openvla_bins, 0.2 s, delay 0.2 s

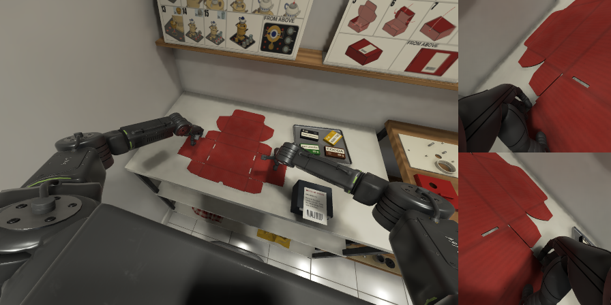R 208 49 742, -2 65 76, 23 -74 64, 28, tips 13 11 91, 13 68 91, 5 37 62, -8 34 56, -18 33 50. L -158 -60 818, -4 64 77, -39 69 -60, 28, tips 13 -11 91, 13 -67 91, 5 -37 63, -8 -34 55, -18 -33 50. Base. Head 18 55. Camera 1418, 0 -57 -82

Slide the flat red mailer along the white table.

119 143 118 128 128 128 89 128 128 128 128 128 128 128 128 128 128 128 128 128 128 128 121 142 118 128 127 126 90 128 128 128 128 128 128 128 128 128 128 128 128 128 128 128 128 128 128 128 128
